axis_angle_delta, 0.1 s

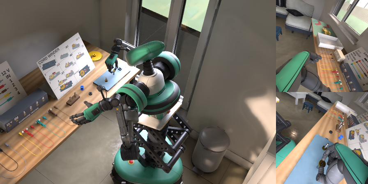R 469 -118 46, -19 1 -98, 0 100 1, 8, tips 17 30 107, 18 62 109, 6 44 67, -10 42 60, -22 40 54. L 221 501 349, 85 -1 -53, 8 -99 15, 96, tips 15 12 123, 21 -106 124, 4 -106 125, -13 -107 122, -28 -104 102. Base. Camera -570 1242 1613, 36 -60 -72, -81 -58 8

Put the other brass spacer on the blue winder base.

right position: 0.0 0.0 -0.4; gripper: 0.5; thumb: 0.0 0.2 -0.2; index: 0.0 -0.4 -0.1; middle: 0.0 0.0 0.0; ring: 0.0 0.0 0.0; little: 0.0 0.0 0.0
base: 0.0 0.0 0.0
